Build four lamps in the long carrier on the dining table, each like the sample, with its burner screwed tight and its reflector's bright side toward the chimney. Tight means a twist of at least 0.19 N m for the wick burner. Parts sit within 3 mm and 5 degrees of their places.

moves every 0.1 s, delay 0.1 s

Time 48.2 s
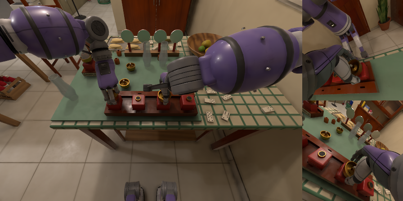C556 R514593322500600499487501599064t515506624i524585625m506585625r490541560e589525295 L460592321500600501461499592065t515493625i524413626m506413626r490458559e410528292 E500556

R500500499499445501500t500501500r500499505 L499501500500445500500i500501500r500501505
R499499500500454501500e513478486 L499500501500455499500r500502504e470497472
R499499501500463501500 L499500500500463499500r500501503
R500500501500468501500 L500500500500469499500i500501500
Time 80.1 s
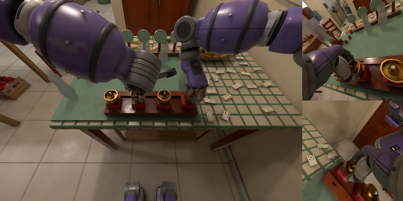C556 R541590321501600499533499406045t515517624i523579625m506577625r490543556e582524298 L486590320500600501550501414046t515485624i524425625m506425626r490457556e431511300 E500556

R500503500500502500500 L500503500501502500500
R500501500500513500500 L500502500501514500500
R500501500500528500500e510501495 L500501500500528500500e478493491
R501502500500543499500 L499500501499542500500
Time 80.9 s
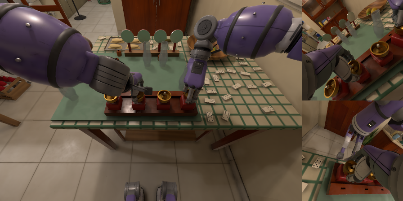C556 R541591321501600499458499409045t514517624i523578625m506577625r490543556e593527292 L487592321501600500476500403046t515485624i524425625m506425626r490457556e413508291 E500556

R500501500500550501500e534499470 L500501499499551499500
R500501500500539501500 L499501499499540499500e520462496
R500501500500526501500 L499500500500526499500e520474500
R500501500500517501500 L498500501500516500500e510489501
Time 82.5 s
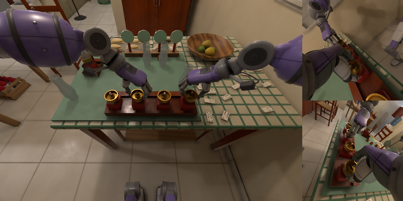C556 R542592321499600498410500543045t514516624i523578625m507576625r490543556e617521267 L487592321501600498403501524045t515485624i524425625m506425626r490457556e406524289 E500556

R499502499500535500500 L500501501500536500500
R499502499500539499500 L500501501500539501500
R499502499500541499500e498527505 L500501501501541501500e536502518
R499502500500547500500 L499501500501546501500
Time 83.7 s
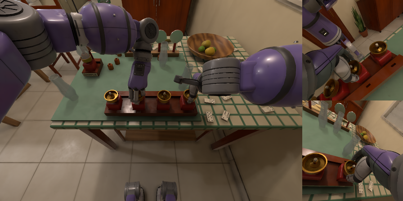C556 R541592321498600501535500594045t515516624i523577625m507576625r490543556e607533280 L487592321499600499517501599045t514485624i524425625m506425626r490457556e439527304 E500556

R500502501499499499500t503519497i499491499m500492498 L500501501500499500500t501481497i499508499m500511497
R500502501499498499500t500501500i500500501m500499500 L500501501500497500500t501500500i500501500m500501500
R500502501500497499500t500499500i500501500m500501500 L500500501501497500500t500501500i500499500m500499500
R500502501500496500500t500499500i500501500m500501500 L500500501501496500500t500501500i500499500m500499500
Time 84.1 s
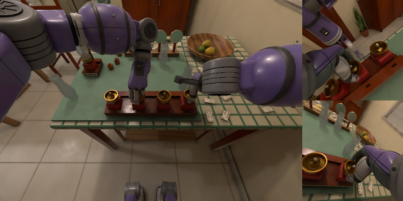C556 R541592321498600501533500594048t514515624i523579626m507577625r490543556e607533280 L487592321499600499514501599048t514487624i524424626m506423626r490457556e439527304 E500556

R500501500499487500500t500499500i500502500m500502500 L500500501500487500500t500501500i500498500m500499500e492498498
R500500501499475499500t500498500i500503500m500502500 L500501500500475500500t500502500i500498500m500498500
R500500501500460499500t500492500i500508500m500508500r500499504 L501500500501460499500t501506500i499492500m500493500r500501504e470499493
R500500501500450499500t501491500m500509500r500499505 L501500500501450499500t501507500i499489500m500490499r500502506
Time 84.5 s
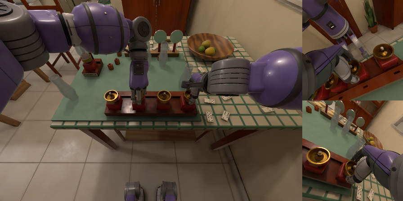C556 R541592321499600499508501600053t514512624i523581626m506580625r490543556e611532276 L487592321499600500489500599053t514489624i524421626m506420626r490457556e435527303 E500556

R501499501500448500500t501495500i500504500m500506500r500499506e519489469 L500499501501449499500t501504500m500493499r500503507e457498485
R500499501500453501500m500501500r500499505 L500499501500454499500i500498500m500498500r500501505
R500499501501456501500t500501500r500499505e506489490 L500500501500457499500m500501500r500500504e466493483
R500500501501459501500t500501500r500499504 L500500501500459499500
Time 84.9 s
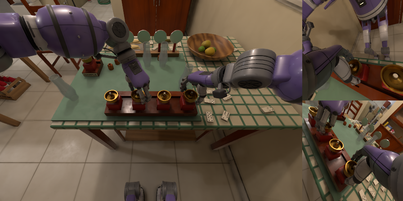C556 R541593321500600498441501581066t515506624i523587626m507587625r490541563e618529264 L487592321499600500427499569066t515494624i524412626m506413625r490460564e419526297 E500556

R501499502501462501500 L499499500500461499500r500500502
R500500501500461500500 L499500500500461500500
R500500500500458500500e492509514 L499500501500459500500t500499500e479480485
R499500499500456501500 L499500501500457500500
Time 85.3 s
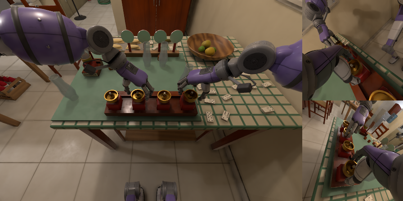C556 R541592321500600499410500543065t515506624i523587626m507587625r490540566e618527266 L487592321499600500403499525066t515494624i524413626m506413625r490460566e407523290 E500556

R499500499500462501500 L500500500500462499500e498465491
R498499500500470501500 L500500499500470499500
R499499500500476500500 L500499500500477500500
R500500500500478500500 L500499500500479500500e509477499
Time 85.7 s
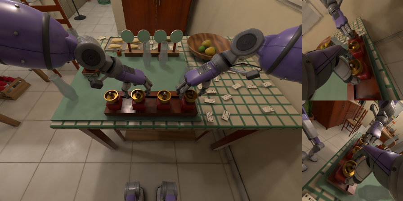C556 R541592321499600499401499487065t515506624i523587626m507587625r490540566e613531273 L486592321499600500405499468065t515493624i524413626m506413625r490460566e406509286 E500556

R500500500500478500500 L500500499499479500500e498498498
R500501499500474500500 L500501499499473500500e484524497
R499501499501465500500 L499501500500464500500
R499500500501457500500 L498499502501456500500
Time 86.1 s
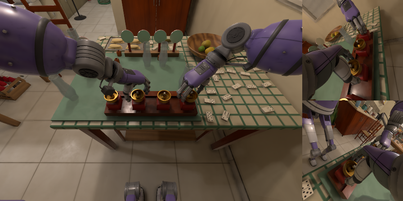C556 R541592321499600499412499453065t515506624i523587626m507587625r490540566e607532280 L486592321499600499422498438065t515493624i524413626m506413625r490460566e405508285 E500556

R500500500500450500500e466499530 L499499502502449500500
R501500500500445499500e463493530 L500499501501444500500
R501500500501442499500 L501499500501442499500
R500500499501442500500e467495521 L500501499501442500500e547512529
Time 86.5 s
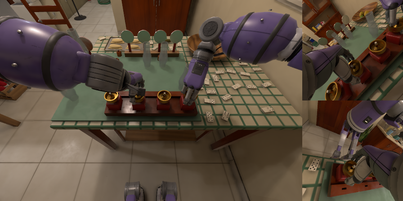C556 R541592321499600499467499406065t515506624i523587626m507587625r490540566e595532291 L486592321500600499484499401065t515493624i524413626m506413625r490460566e408517290 E500556

R500499500500451500500e475490514 L500500499501450501500
R500500500500461499500e479485511 L501500499500461501500
R500501500500477499500 L500501499499477501500
R500500500501491500500
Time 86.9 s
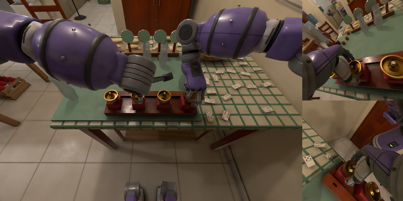C556 R541592320499600499531499405065t515506624i523587626m507587625r490540566e583529298 L486592321500600501547500412065t515493624i524413626m506413625r490460566e424522299 E500556

hold
L501500499500500500500
hold
L500500500
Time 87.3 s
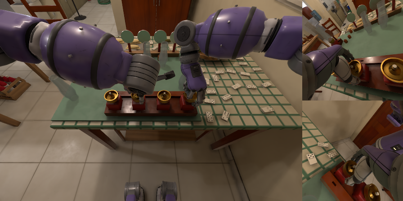C556 R541592320499600500534500406065t515506624i523587626m507587625r490540566e583528298 L486592321500600500550500414065t515493624i524413626m506413625r490460566e427522300 E500556

hold
hold
hold
L499500501
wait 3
R500500500500501500500t500506500i500497499m500495500 L500500500500501500500t500495500i500504500m500505500
R500500500500502500500t500511500i500492499m500489500 L500500500500502500500t500489500i500509500m500511500
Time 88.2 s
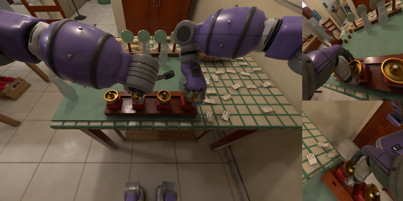C556 R541592321499600500534500406065t515506624i523587626m507587625r490540566e583528298 L486592321500600500550500413065t515493624i524413626m506413625r490460566e426522300 E500556

R500500500500502500500t500512500i501489500m500488500 Lt500488500i500511500m500512500
Rt500511500i501488500m500489500 L500500500500501500500t500501500i500511500m500511500
R500500500500502500500t500505499i500499500m500499499 L500500500500502500500i500505500m500505500
R500500501500505500500t501518497i499495499m499493497r500500498 L500501500500505500500t500493499i500502499m500502499
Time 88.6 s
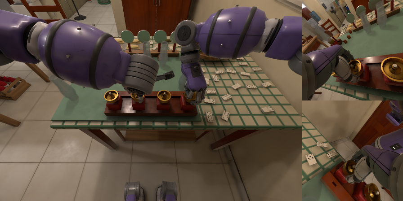C556 R541592321499600500532500405048t515514625i524578626m507577626r490540566e583528298 L486592321500600500548500413048t515487625i524423626m506425626r490460566e426522300 E500556

R500500501500516500500t503531493i498489498m499487496r500500497 L501500500500516500500t502476497i499506499m500505498r500500497
R499500500500529500500t503532491i498485497m499484495e511501494 L501500501500529500500t503464492i499512497m500511496e477493491
R499500500500542500500t503534491i498481497m500481495r500500497 L500500502500542500500t503464491i499516497m500514495r500500497
R499500500499551500500r500500497e527502484 L500500501500551500500t502464491i498519496m500517495r500500497e457491476
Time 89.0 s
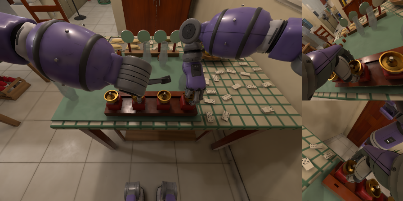C556 R541592321499600500510500400046t515517624i524579625m506578625r490540563e585528297 L486592321500600500528500404046t515485624i524424625m506426625r490460564e421521298 E500556

R500500500499556500500 L500500501500556500500
R500500500499555500500t503535490r500500497 L500501501500556500500t502465490r500500497
R500500500500549500500e533499473 L500501501500550499500t503464490r500500497e478486481
R500500501500541500500 L500501500500542499500e495474490
